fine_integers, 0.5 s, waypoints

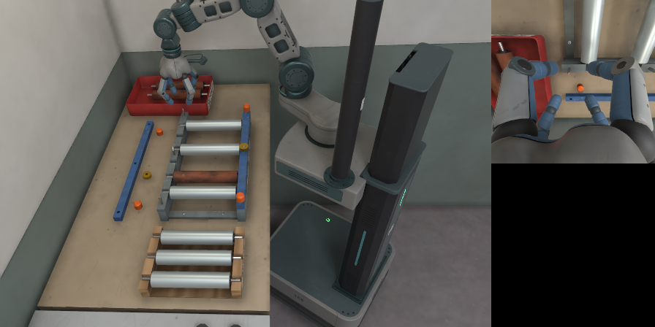R 553 172 158, 1 0 -100, 19 98 0, 70, tips 0 -44 158, 44 0 157, 0 45 157, -44 0 157. Base. Camera -333 914 933, 45 -54 -71, -80 -60 -5
55331,17231,15754,3037,31209,-1,6989,0,-4436,15752,4423,0,15740,0,4453,15694,-4436,0,15715,0,0,0

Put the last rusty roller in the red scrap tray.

39624,28486,15752,3016,31284,25,7012,0,-4406,15744,4418,0,15733,0,4464,15688,-4393,0,15709,2,0,1
